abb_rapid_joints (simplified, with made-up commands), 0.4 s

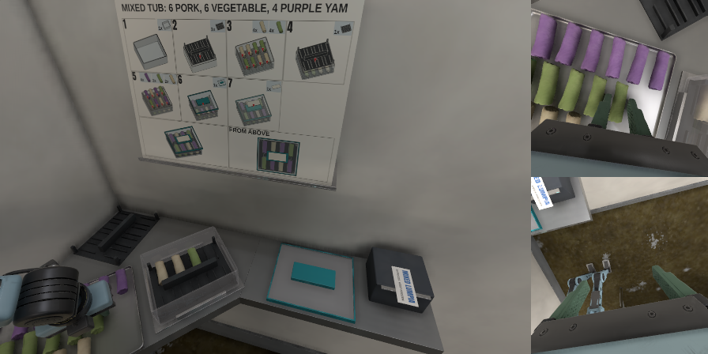R joints 9 113 9 134 104 -72 46, 329 -362 1023, 0 0 -100, 0 -100 0, 110. L joints 73 87 -87 129 41 -69 104, 339 452 827, 24 27 -93, 73 -68 -1, 28. Torso joints 455. Base. Head 14 35. Camera 170 21 1388, 80 20 -57, 24 -97 0
T_ROB_R: MoveAbsJ [8.6,113.5,9.4,134.4,104.5,-71.6,46.5], v10, fine, tool0;
T_ROB_R: g_MoveTo 110.0;
T_ROB_L: MoveAbsJ [72.7,86.6,-87.5,129.4,41.2,-69.1,104.5], v10, fine, tool0;
T_ROB_L: g_MoveTo 28.4;
Set_torso [454.9];
Set_base [0.0,0.0,0.0];
Set_head [13.9,35.0];

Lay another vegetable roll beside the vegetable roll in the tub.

T_ROB_L: MoveAbsJ [72.5,86.6,-87.5,129.5,41.0,-69.1,104.7], v10, fine, tool0;
T_ROB_L: g_MoveTo 25.4;
Set_base [0.0,-0.1,0.0];
